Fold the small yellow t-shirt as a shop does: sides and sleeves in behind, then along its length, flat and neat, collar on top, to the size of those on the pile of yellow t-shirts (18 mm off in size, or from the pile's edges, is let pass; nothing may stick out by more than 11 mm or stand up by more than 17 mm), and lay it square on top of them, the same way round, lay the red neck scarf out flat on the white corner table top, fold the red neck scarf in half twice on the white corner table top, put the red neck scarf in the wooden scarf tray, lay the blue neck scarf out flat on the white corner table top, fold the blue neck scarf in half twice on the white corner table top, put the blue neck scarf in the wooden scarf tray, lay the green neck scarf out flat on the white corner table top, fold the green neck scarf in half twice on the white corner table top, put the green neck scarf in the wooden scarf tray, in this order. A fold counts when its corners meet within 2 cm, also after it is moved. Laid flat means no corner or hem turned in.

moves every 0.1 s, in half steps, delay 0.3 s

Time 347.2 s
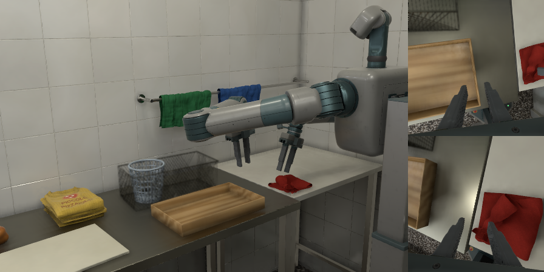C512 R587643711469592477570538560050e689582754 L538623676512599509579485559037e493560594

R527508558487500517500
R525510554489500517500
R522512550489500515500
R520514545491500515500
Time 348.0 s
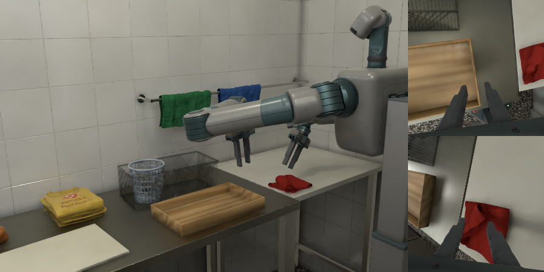C512 R596644731454582466562557554047e712584753 L538623676512599509579486559037e493560594

hold
R502498500500500500500
hold
hold
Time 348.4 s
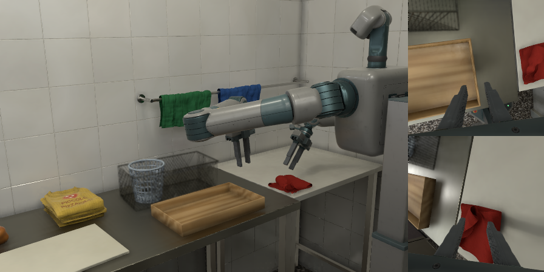C512 R598646735450579464559561552047e716585752 L538623676512599508579486559037e493560594

R502502496498500502497
R503508494497500506500
R503516492493500509500
R503520490491500511500
R503524488491500513500
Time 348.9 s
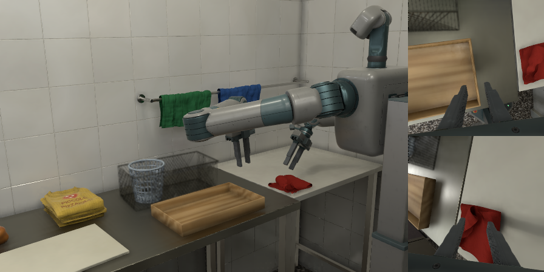C512 R598646735450579464559561552043e716585752 L538623676512599508579486559037e493560594

R501524486489500515496
R499524484489500515500
R495522486487500515500
R493522487489500517500e502530482
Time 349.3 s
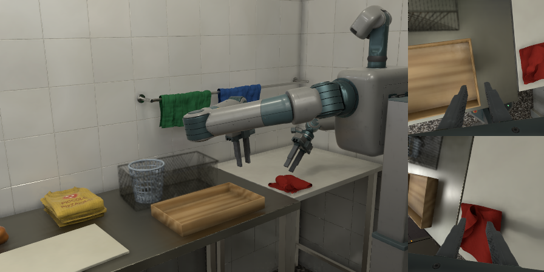C512 R598649734446574461556567550044e718589749 L538623676512599509579486559037e493560594

R491522485489500517497
R485520483489500515500
R476518478491500513500
R472512476
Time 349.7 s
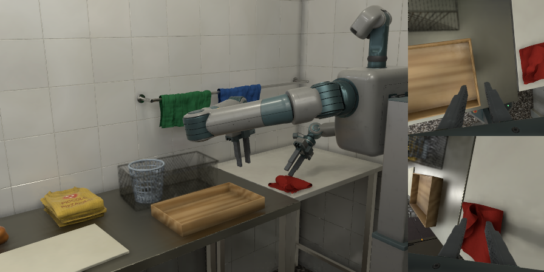C512 R597654732440567456550574545040e720594746 L538623676512599509579486559037e493560594

R470508474497500506500
R472502478
R478500480500500502493
R487500487500500500500
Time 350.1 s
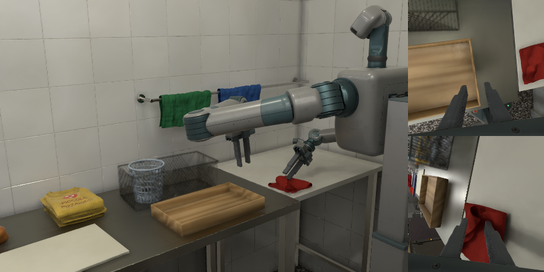C512 R594657729436560452544580541037e719599743 L538623676512599508579486559037e493560594

R495500492500500500489
R502502498
R504502500500500500494
R504502502
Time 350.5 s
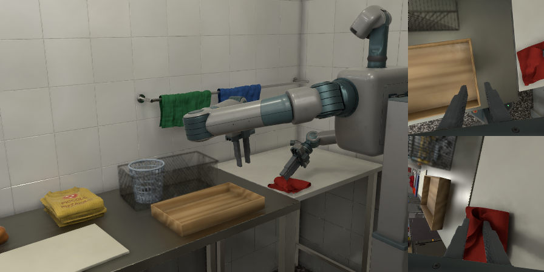C512 R590657726435559452543581541030e716601743 L538623676512599508579486559037e493560594

R504502502500500500493
R504502502500500500494
R504502502500500500494
R504502502500500500494
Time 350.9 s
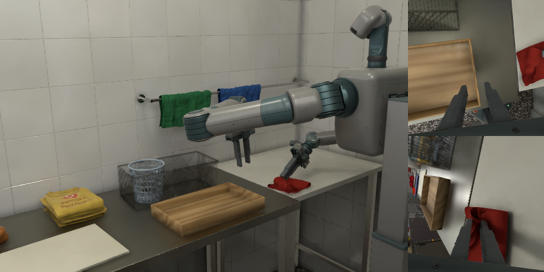C512 R590658726435559452543581541018e716601742 L538623676512599508579486559037e493560594

R504502500500500500495
hold
R502500500
hold
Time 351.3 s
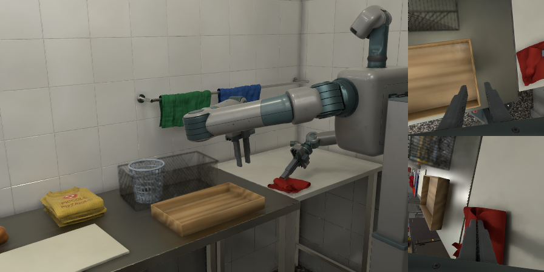C512 R590659726435559452543581540002e716601742 L538623676512599508579486559037e493560594

hold
hold
hold
hold
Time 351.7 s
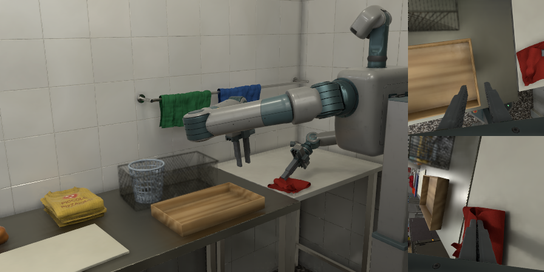C512 R590659726435559452543581540002e716602742 L538623676512599508579486559037e493560594

R502494498504500496500
R502488498507500491500
R502482500513500487500
R502478498515500483500
R500474498516500481500
R500474496518498476500
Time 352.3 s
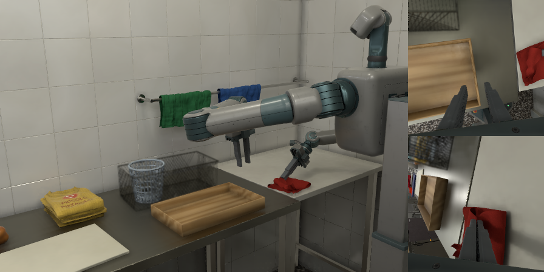C512 R590658726437562453545579542002e716600743 L538623676512599508579486559037e493560594

R498472496520498474500
R498472498522498472500
R496472496524498472500e438448531
R494470495524496470500e428446530
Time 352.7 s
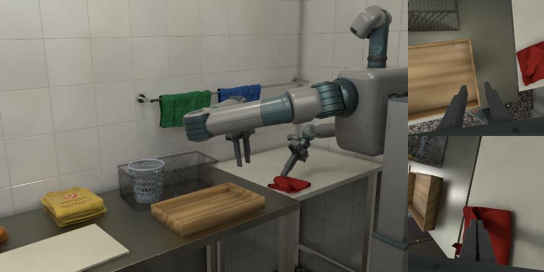C512 R590655726444572459553569549002e713594747 L538623676512599508579486559037e493560594

R492470495525496468500
R491470493525496466500
R489472493527498466500
R487474491527498466500
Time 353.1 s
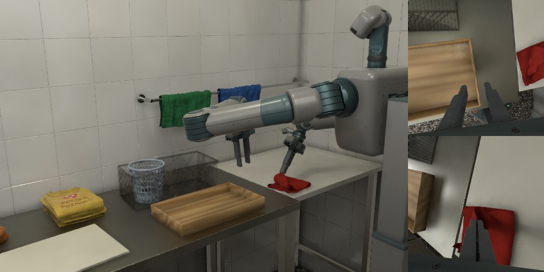C512 R589650726457585468562553558002e704586752 L538623676512599508579486559037e493560594

R485480491527498466500
R485486491527498466500
R485494489527498466500
R485500487527496466500
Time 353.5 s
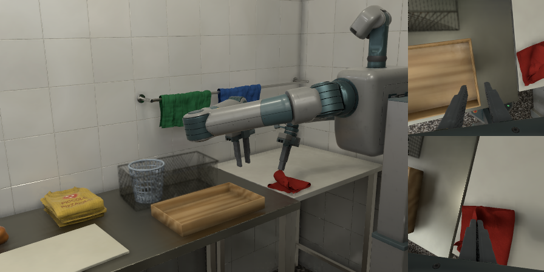C512 R587647725472594479569534564002e689578755 L538623676512599508579486559037e493560594

R483508485527496466500
R483512485525496468500
R483518485523498468500
R483520485524498470500
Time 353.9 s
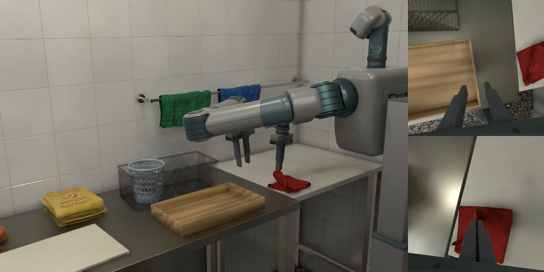C512 R584646723494600495572508569002e671572754 L538623676512599508579486559037e493560594

R483524483522498472500e399494448
R483526483520498474500
R483526483518498476500
R485526485516498479500
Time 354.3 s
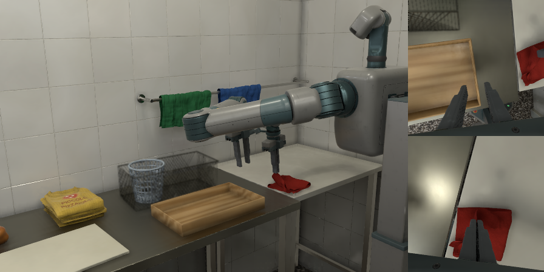C512 R580649721512599508570486570002e653570748 L538623676512599508579486559037e493560594

R487524487515498483500
R489522489513498485500
R493514493
hold
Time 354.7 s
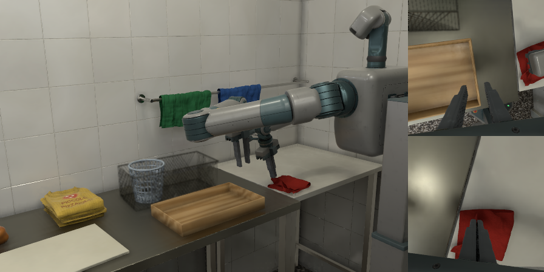C512 R577653718525595518567470568002e639570739 L538623676512599509579486559037e493560594

hold
hold
hold
hold
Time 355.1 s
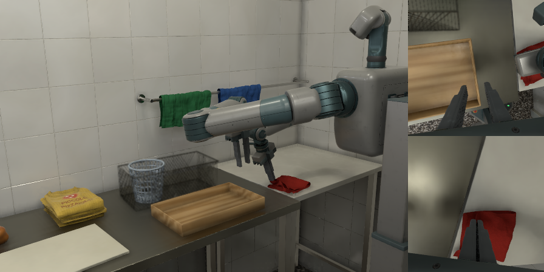C512 R576656717530593522564463567002e632572733 L538623676512599509579485559037e493560594

R501498494502500498500 L498498496
R499498490 L493498493502500500500
R497500484504500496500 L489498487502500498500
R497500482504500496500 L485498483504500496500
